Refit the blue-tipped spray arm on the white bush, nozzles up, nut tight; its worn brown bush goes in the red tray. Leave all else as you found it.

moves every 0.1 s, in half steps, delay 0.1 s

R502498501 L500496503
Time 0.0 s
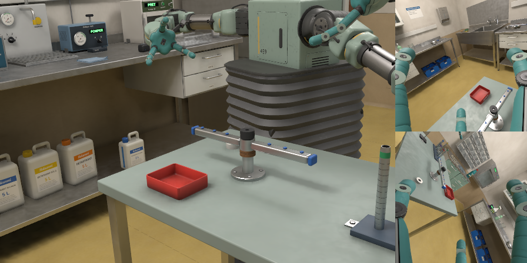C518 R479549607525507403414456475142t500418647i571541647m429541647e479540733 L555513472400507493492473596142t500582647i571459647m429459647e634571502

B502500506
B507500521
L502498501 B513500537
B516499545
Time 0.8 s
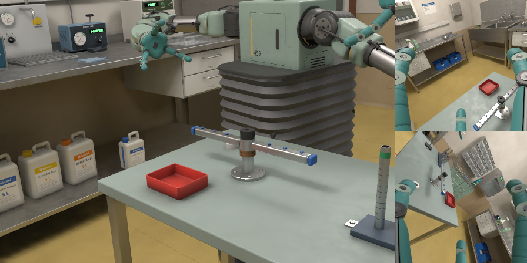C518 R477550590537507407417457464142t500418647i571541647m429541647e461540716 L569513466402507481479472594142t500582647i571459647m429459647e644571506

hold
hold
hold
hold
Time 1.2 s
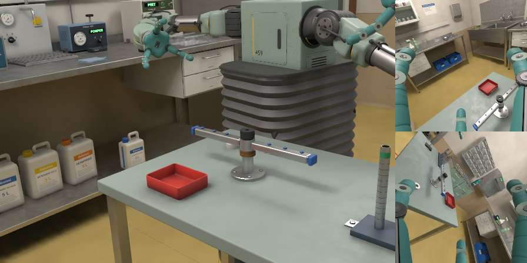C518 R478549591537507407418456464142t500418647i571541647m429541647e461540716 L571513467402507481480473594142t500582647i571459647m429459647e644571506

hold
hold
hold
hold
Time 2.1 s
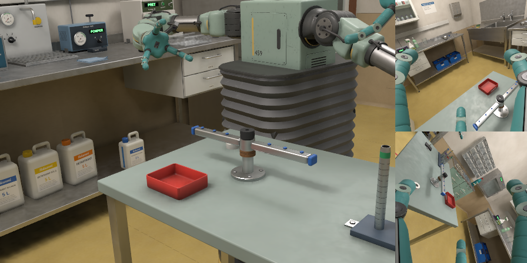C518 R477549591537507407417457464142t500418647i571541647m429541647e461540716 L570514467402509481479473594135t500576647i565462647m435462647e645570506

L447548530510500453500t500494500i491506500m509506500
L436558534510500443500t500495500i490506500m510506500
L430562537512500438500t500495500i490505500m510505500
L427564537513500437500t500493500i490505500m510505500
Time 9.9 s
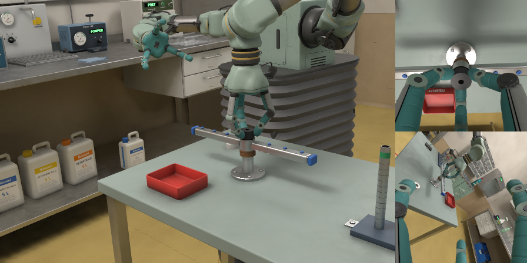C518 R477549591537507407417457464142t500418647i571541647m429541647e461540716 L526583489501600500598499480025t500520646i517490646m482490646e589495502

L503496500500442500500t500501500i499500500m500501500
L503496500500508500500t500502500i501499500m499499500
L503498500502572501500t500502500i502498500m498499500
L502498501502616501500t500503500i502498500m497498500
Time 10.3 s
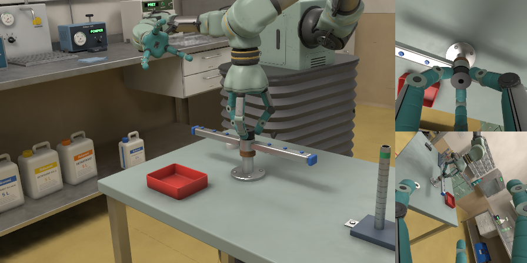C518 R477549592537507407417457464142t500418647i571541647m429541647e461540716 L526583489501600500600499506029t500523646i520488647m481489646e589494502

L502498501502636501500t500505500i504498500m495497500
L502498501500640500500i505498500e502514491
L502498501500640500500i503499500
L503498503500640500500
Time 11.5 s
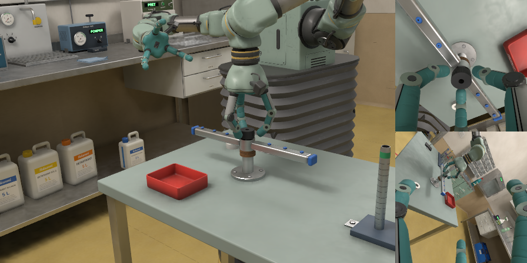C518 R477549592537507407417457464142t500418647i571541647m429541647e461540716 L526583489501600500418501443041t500528646i525486647m476486646e591498499

L502498501502640501500
L502498501502640501500
L503498500502640501500e500510494
L503498500502640501500
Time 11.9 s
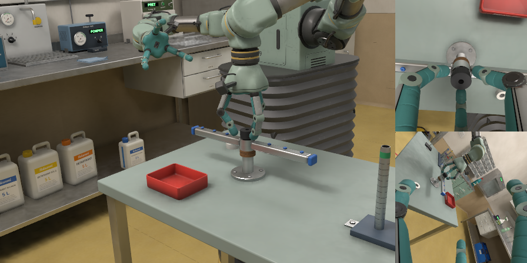C518 R477549592537507407417457464142t500418647i571541647m429541647e461540716 L526583489501600500404501528041t500528646i525486647m476486646e591499499

L503496500502640501500
L502496501499642502500
L502496501499642502500e497508497
L502498501500640500500
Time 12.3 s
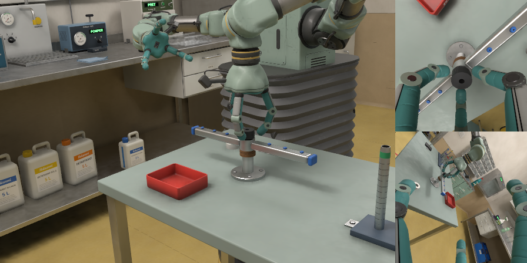C518 R477549591537507407417457464142t500418647i571541647m429541647e461540716 L526583489500600500461500592041t500528646i525486647m476486646e592500498

L502498501500640500500
L502498501500640500500t500496500i496502500m504502500
L502498501500640500500e495506496
L502498501500614500500i496502500m504502500
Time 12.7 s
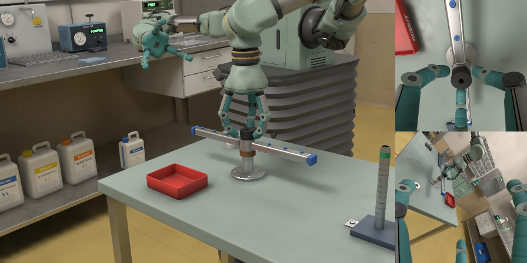C518 R477549591537507407417457464142t500418647i571541647m429541647e461540716 L526583489500600500546500589037t500526646i523486647m477486646e592500498

L502498501500566500500t500496500i496502500m504502500
L503498503500526500500i496502500m504502500
Lt500496500i496503500m504502500
Lt500502500i500501500m501501500
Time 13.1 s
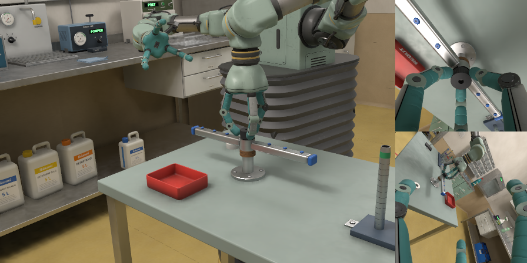C518 R477549591537507407417457464142t500418647i571541647m429541647e461540716 L526583489500600500578500563029t500522646i519488647m481488647e592501498

Lt500494498i491506496m508505496
L502498501500498500500t500487494i483510490m517510490
L502498501500496500500t500483492i478513487m521513487
L503496503500468500500t500485493i480512488m520512489
L503496503500424500500i481511489m519511489
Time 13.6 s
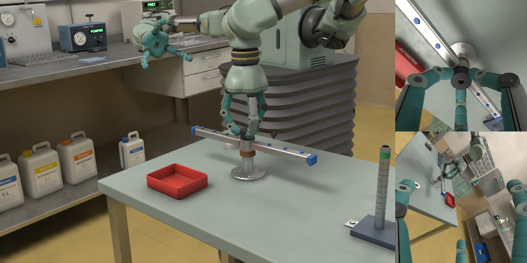C518 R477549591537507407417457464142t500418647i571541647m429541647e461540716 L526583489500600500576500565025t500521646i518490646m483489646e592501498

L503496503500384500500t500486494m518511490e494502500
L502496501500364500500
L502496501500360500500t500487494i481510490m517511490
L502496501500360500500
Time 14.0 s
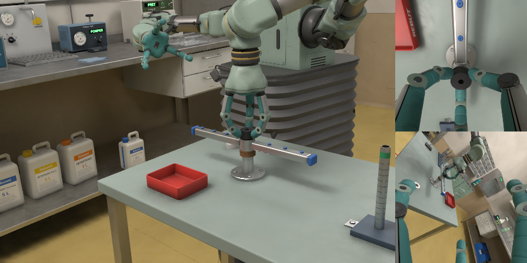C518 R477549591537507407417457464142t500418647i571541647m429541647e461540716 L526583489501600500516499599025t500521646i518490646m483489646e592501498

L502496501500360500500e494500500
L502496501498360499500
L502496501498360499500
L502496501497360500500e493498502
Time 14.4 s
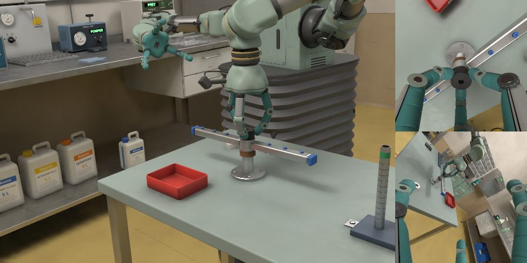C518 R477549591537507407417457464142t500418647i571541647m429541647e461540716 L526583489501600501434500576025t500521646i518490646m483489646e592500498

L502496501499358502500
L502496501499358502500
L502496501500360500500e493498502
L502496501498360499500
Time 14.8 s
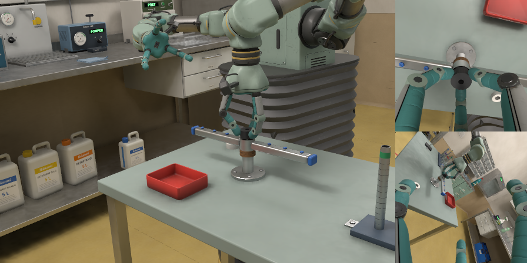C518 R477549591537507407417457464142t500418647i571541647m429541647e461540716 L526583489500600500400500497025t500521646i518490646m483489646e592499499

L502496501500360500500
L502496501500360500500e493498502
L502496501500360500500
L502496501498358499500
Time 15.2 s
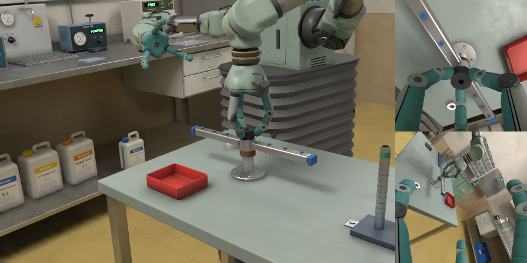C518 R477549591537507407417457464142t500418647i571541647m429541647e461540716 L526583489500600500438500421025t500521646i518490646m483489646e591498499

L503496503498358499500e490494505
L503496503500360500500
L503496503500360500500
L502496501500360500500e489494504
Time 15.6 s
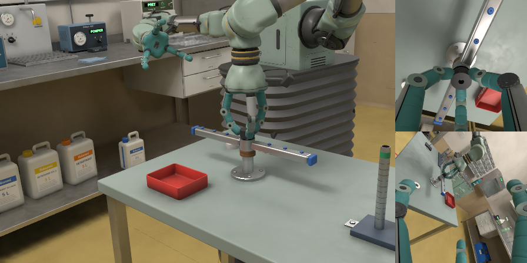C518 R477549591537507407417457464142t500418647i571541647m429541647e461540716 L526583489500600500522500402025t500521646i518490646m482490646e591497500

L502496501500360500500
L503496503500360500500
L503496503500358500500e489494506
L502496501500358500500
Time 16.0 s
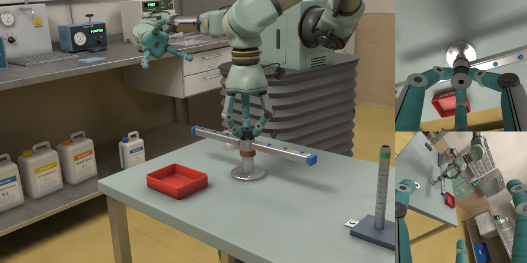C518 R477549591537507407417457464142t500418647i571541647m429541647e461540716 L526583489500600500589500455025t500521646i518490646m482489646e590495501

L503496503500386500500t500493497i490505496m509505496
Lt500499500i500500501m501500500
L503496503500506500500t500502500i501499500m499499500
L502496501500570500500t500503500i502499500m498499500e498512493
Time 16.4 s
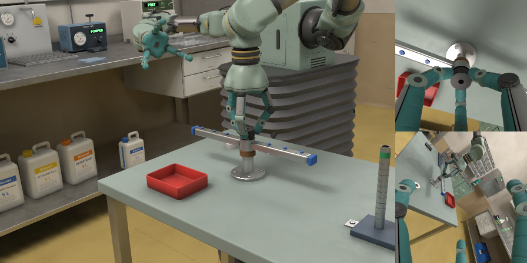C518 R477549591537507407417457464142t500418647i571541647m429541647e461540716 L526583489500600500599500514028t500522646i519489647m481488646e589494502

L502498501500614500500t500504499i503499499m497499499
L502498501500634500500t500504500i503499500
L502498501500640500500t500502500i503499500m498499500
L502498501500640500500t500502501i503498500m498499501e499514492
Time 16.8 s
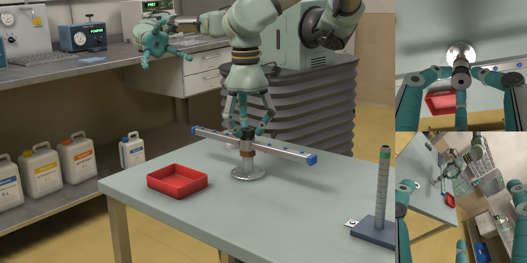C518 R477549592537507407417457464142t500418647i571541647m429541647e461540716 L526583489501600500585500448034t500526646i521487646m478487646e590495501

L502498501500640500500m498499501
L503498500500640500500t500502501i502499500
L502498501502640501500m498499500
L502498501502640501500e500512494
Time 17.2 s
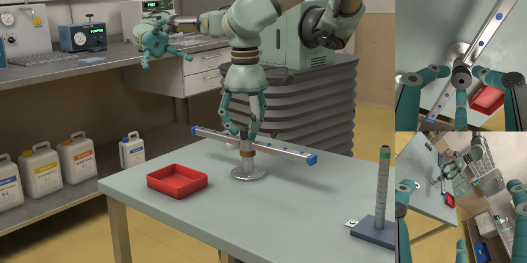C518 R477549591537507407417457464142t500418647i571541647m429541647e461540716 L526583489501600500514500401039t500528647i524486646m477486646e590497500

L502496501500640500500
L503496500500640500500
L502496501500640500500e498508496
L502498501502640501500
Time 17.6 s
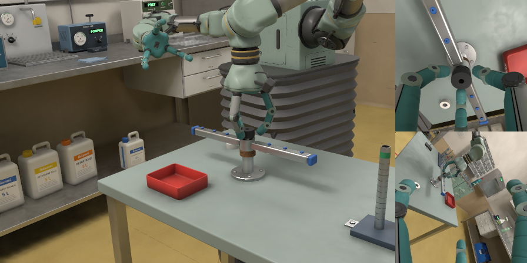C518 R477549591537507407417457464142t500418647i571541647m429541647e461540716 L526582489501600500433501426040t500528647i524486646m475486646e591498500

L502498501502640501500
L502498501500640500500
L502498501500640500500e498508496
L503498503500640500500
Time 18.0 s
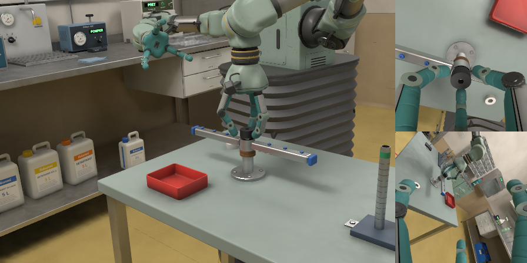C518 R477549591537507407417457464142t500418647i571541647m429541647e461540716 L526582489501600500400501505040t500528647i524486646m475486646e591499499

L504498501502640501500
L503496500502640501500
L502496501502640501500e497508497
L502498501500640500500
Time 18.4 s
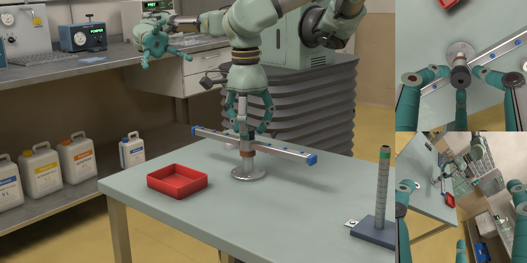C518 R477549591537507407417457464142t500418647i571541647m429541647e461540716 L526582489501600501440500580040t500528647i524486646m475486646e592500498

L502498501500640500500
L502498501500640500500
L502496501502640501500t500495500i496502500m504502500e497508497
L502498501502640501500
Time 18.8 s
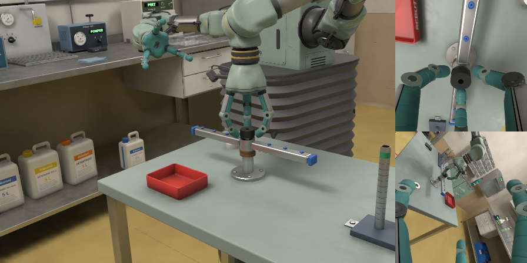C518 R477549591537507407417457464142t500418647i571541647m429541647e461540716 L526583489501600500524500597040t500528647i524486646m475486646e592500498

L502498501500612500500t500495500i496502500m504502500
L503498500500566500500t500495500i496503500m504502500
Lt500495500i496503500m504502500
Lt500495500i496503500m504502500
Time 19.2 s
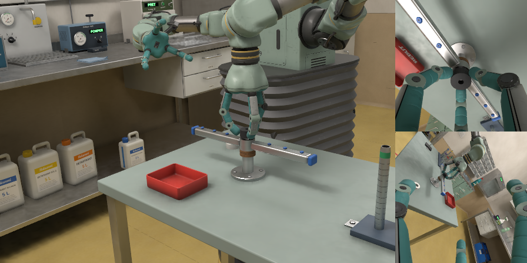C518 R477549591537507407417457464142t500418647i571541647m429541647e461540716 L526583489501600500576499565030t500522647i520489647m480488647e592501498

Lt500497498i496502498m504502498
Lt500491495i489506494m511506494
Lt500486493i482510490m517510491
L502496501500498500500t500485493i481511489m518511490
L503496500500470500500
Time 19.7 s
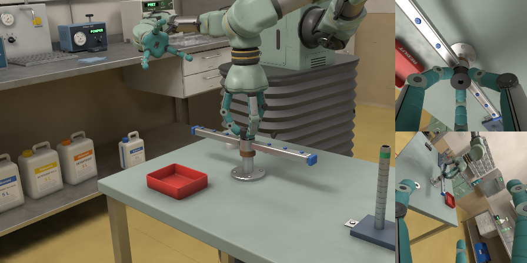C518 R477549591537507407417457464142t500418647i571541647m429541647e461540716 L526583489501600501576499565026t500520646i518489646m481489646e592501498

L503496500500424500500e497504497
L503496500497384500500i482510490
L502496501497364500500
L503496500498360499500e493498502
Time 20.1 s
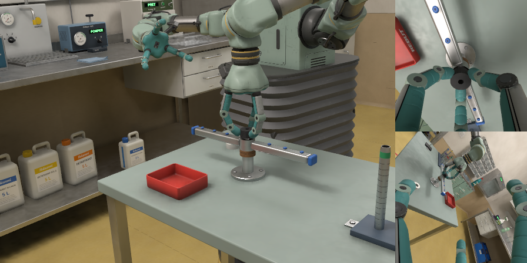C518 R477549592537507407417457464142t500418647i571541647m429541647e461540716 L526583489501600501546499589025t500520646i518490646m482489646e592501498

L503496500500358500500
L503496500500360500500
L503496500499360502500e496498502
L504496501498360499500
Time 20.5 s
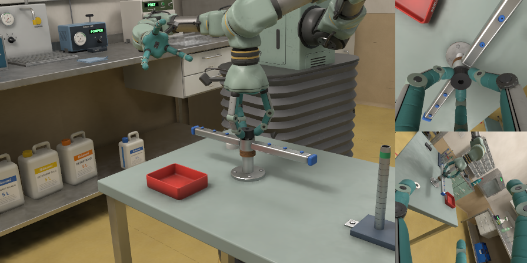C518 R477549592537507407417457464142t500418647i571541647m429541647e461540716 L526583489501600501461500592025t500520646i518490646m482489646e592500498

L504496501498358499500e494500500
L504496501498358499500
L504496501500360500500
L504496501500360500500
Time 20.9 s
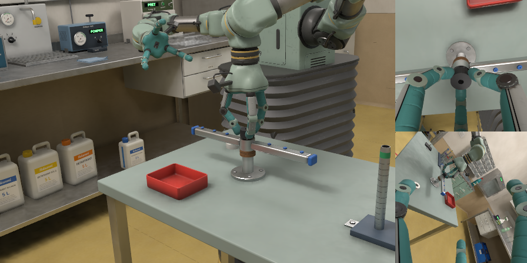C518 R477549591537507407417457464142t500418647i571541647m429541647e461540716 L526583489501600500404501528025t500520646i518490646m482489646e592500499

L504496501500360500500e493498502
L503496503498358499500
L503496503498360499500e493500502
L503496503498360499500
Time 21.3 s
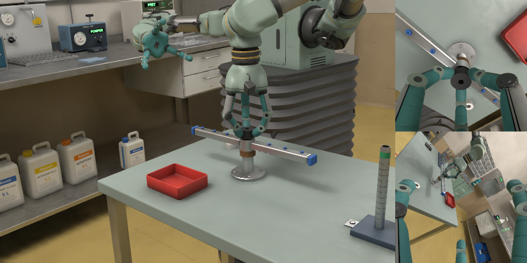C518 R477549592537507407417457464142t500418647i571541647m429541647e461540716 L526583489500600500417500444025t500520646i518490646m482489646e592499499

L503496503500360500500
L503496503500358500500
L503496503500358500500e492496503
L503496503500360500500
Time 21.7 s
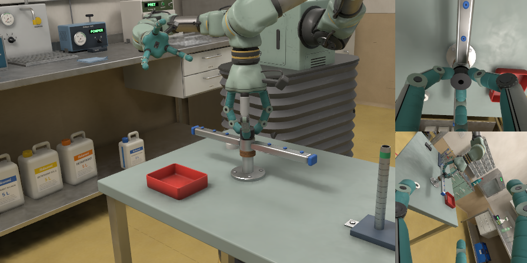C518 R477549591537507407417457464142t500418647i571541647m429541647e461540716 L526583489500600500491500400025t500520646i518490646m482489646e591497500

L503496503500360500500t500485493i481509490m516511491
L503496503500360500500e489494504
L503496503500360500500
L502496501500360500500
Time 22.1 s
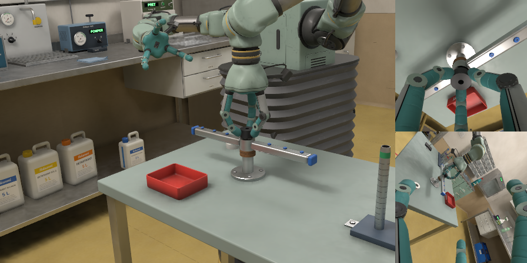C518 R477549591537507407417457464142t500418647i571541647m429541647e461540716 L526582489500600500571500430025t500520646i518490646m482490646e590496501

L502496501500360500500e488494505
L502494501500386500500t500493497i491505496m509506496
L502496501500436500500t500500501i500501500m501500500
L503496500500504500500t500502500i501499500m499499500
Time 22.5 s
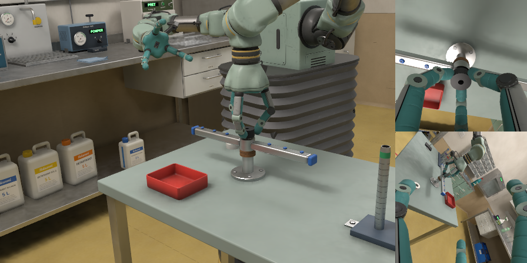C518 R477549592537507407417457464142t500418647i571541647m429541647e461540716 L526582489500600500600500507026t500520646i518489646m481489646e589494502

L502496501500570500500t500503500i502499500m498499500
L502498501500616500500t500503499i503498499m497499499e501514493
L502498501500636500500t500505500i505498500m495497500
L503498500500640500500t500505500
